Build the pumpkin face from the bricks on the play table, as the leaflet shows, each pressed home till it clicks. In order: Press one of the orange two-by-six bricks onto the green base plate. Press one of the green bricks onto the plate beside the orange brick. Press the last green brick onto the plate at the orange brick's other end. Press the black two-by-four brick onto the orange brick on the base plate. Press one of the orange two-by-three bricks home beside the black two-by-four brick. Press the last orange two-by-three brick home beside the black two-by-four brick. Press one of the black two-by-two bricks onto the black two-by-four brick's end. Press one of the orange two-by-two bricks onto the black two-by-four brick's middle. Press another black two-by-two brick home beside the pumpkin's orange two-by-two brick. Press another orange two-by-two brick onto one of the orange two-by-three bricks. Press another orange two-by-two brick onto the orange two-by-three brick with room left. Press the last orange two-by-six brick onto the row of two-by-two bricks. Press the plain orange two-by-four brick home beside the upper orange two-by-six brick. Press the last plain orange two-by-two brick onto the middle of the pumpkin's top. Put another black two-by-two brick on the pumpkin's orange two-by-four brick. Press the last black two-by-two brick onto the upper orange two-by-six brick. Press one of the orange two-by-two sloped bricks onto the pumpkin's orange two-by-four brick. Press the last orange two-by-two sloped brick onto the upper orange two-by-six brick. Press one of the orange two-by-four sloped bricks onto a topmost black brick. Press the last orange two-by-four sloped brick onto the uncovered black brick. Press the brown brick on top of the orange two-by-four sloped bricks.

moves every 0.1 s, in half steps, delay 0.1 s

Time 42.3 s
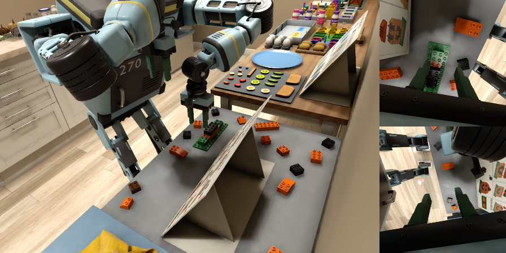C535 R469585436500600500584500446048e444544365 L497637445500600500415500553048e555556487

hold
B502500496
B507499486
B514498471
B522497457
B528496445
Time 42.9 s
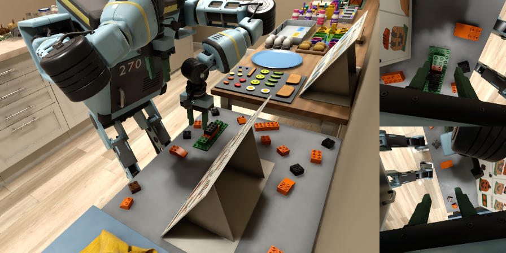C535 R468585433500600500582500443048e441544362 L497637440500600500417500556048e557556480

B533494435
B535494429
B536494427
B535494429
B533494434
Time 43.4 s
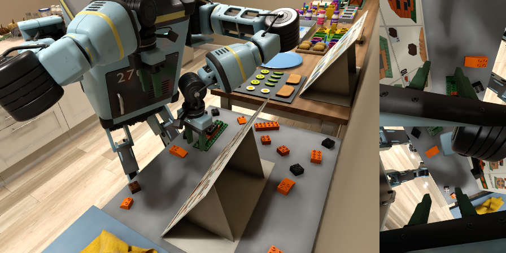C535 R464585410500600500566500425048e420544349 L493637411500600500433500574048e561556435

B529495442
B523496453
B516497467
B509499483
hold
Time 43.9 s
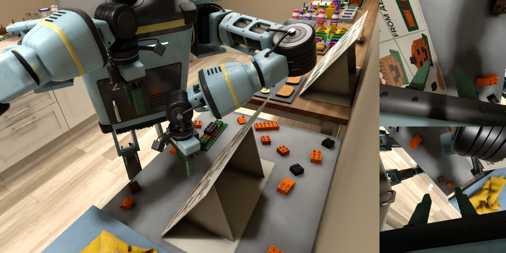C535 R456585393500600501550500413048e401544342 L485638388500600500449500586048e556556399

hold
hold
hold
hold
hold
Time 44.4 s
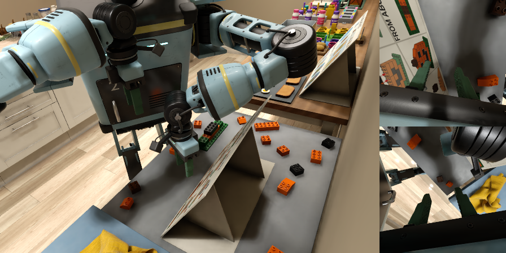C535 R456585393500600500549500413048e400544341 L484637387500600500450500586048e556556397

hold
hold
R485500478
R471500451e434498496 L500496498
R457500427e401488501 L505478493
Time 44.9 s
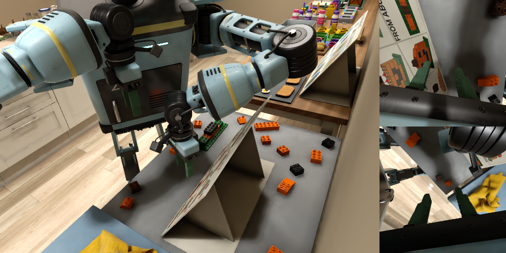C535 R454585389500600500549500413048e398544341 L485637387500600500450500586048e556556397

R448498417e394500506 L510452485500498500500
R456500431e414512507 L518420476500496500500
R471502453 L525394469500494500500
R488500476 L532378462500494500500
L534376461500494500500
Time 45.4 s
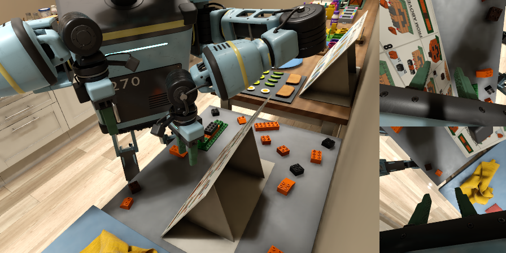C535 R443585372500600501549501413048e374545342 L490614380500600500446500584048e562542403

R500500500 L543382454500492500500e521438536
L557392446500490498500e521446536
L575414435500490498500e521468534
L590438427500490500500e524488530
L603466421500490500500e521502521
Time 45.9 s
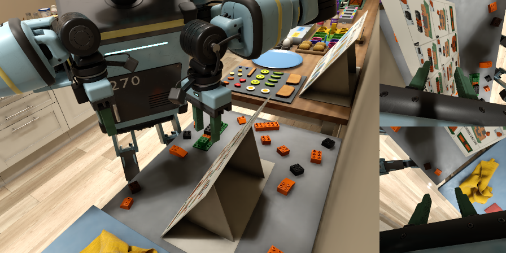C535 R443585372500600500549500413048e374545342 L507588365500600500439500580048e568531412

L607490419500490500500e518512515
L605520419500490498500e510520502
L597550422500490498500
L576578429498490498500
L556604436498492498500
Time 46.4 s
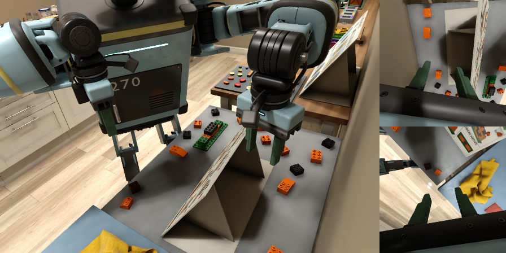C535 R443585372500600500549500413048e375545342 L533595345499600501432499574048e570538412

L534626451498492498500e484564469
L516634460498492500500e480564471
L505638466498492500500e474566470
L502638472498494498500e470572471
L501630480e471570477
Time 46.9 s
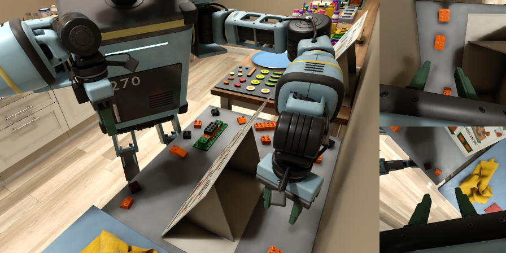C535 R443585372500600500549500413048e375545342 L539629334500600501427499569048e564556404

L498614488498498500500e472562482
L497588495
L496554497
L498526500
hold
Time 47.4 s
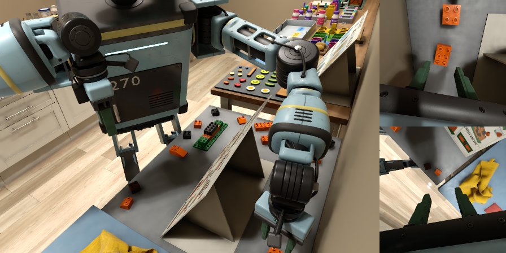C535 R443585372500600500549500413048e375545342 L539648332500600500427500568048e560567401

L500502500
hold
hold
hold
L495524493
L492548487
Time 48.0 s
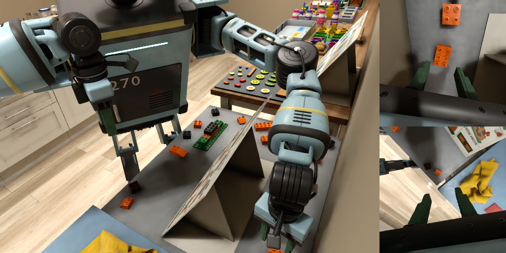C535 R443585372500600500549500413048e375545342 L539649332500600500427500568048e560567401

L492556487
L496544487500498500460
L497526493500498500460
L498508498500500500460
L500500500500500500469
